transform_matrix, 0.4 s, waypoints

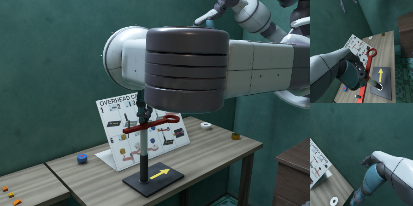R 592 -382 468, 0 0 -100, 100 0 0, 119, tips 21 -14 152, 34 130 154, 9 130 155. L 544 251 279, 0 0 -100, -34 94 0, 26, tips 22 -35 153, 34 -82 155, 9 -80 154. Camera 33 1043 627, 48 -82 -31, -86 -51 1
right matrix: 0.000 1.000 0.001 0.592 1.000 0.000 0.002 -0.382 0.002 0.001 -1.000 0.468; gripper: 0.119; thumb: 0.021 -0.014 0.152; index: 0.034 0.130 0.154; middle: 0.009 0.130 0.155
left matrix: -0.941 -0.337 -0.002 0.544 -0.337 0.941 0.002 0.251 0.001 0.002 -1.000 0.279; gripper: 0.026; thumb: 0.022 -0.035 0.153; index: 0.034 -0.082 0.155; middle: 0.009 -0.080 0.154

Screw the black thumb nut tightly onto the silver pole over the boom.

right matrix: 0.000 1.000 0.000 0.592 1.000 0.000 0.002 -0.382 0.002 0.000 -1.000 0.467; middle: 0.008 0.130 0.155
left matrix: -0.915 0.404 -0.008 0.545 0.404 0.915 0.007 0.250 0.010 0.003 -1.000 0.279; gripper: 0.010; thumb: 0.023 -0.050 0.149; index: 0.033 -0.073 0.153; middle: 0.008 -0.075 0.152
